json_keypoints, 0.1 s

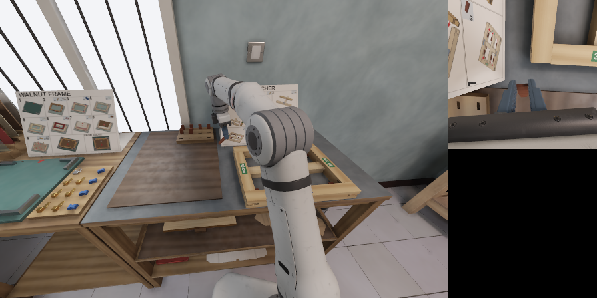R 595 266 99, 6 -15 -99, -91 -41 0, 19. Base. Camera 10 166 461, 79 15 -60, 18 -98 0
{"arm": {"points": [587.7, 283.8, 217.7, 612.8, 273.8, 99.2, 577.6, 258.1, 99.3]}, "base": [0.0, 0.0, 0.000]}

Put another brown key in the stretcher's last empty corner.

{"arm": {"points": [577.3, 237.9, 217.2, 595.2, 239.9, 97.1, 558.3, 234.7, 97.3]}, "base": [0.1, 0.0, 0.000]}
